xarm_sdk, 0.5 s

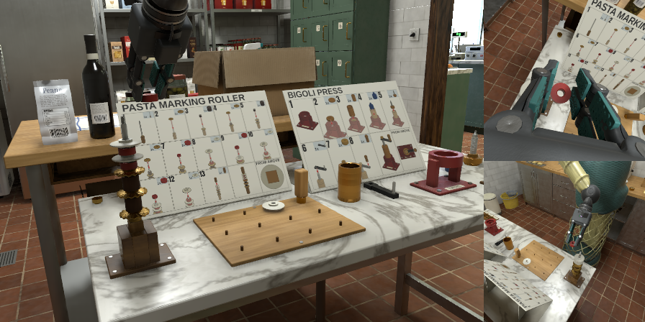R 666 407 324, 64 30 -71, 43 -90 0, 29. Camera -57 331 373, 96 -11 -27, -13 -99 -4
arm.set_servo_cartesian([666.2, 407.0, 324.0, 179.7, -44.7, 25.4])
arm.set_gripper_position(218)

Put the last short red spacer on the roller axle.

arm.set_servo_cartesian([652.1, 454.3, 314.6, 179.9, -45.0, 25.5])
arm.set_gripper_position(144)
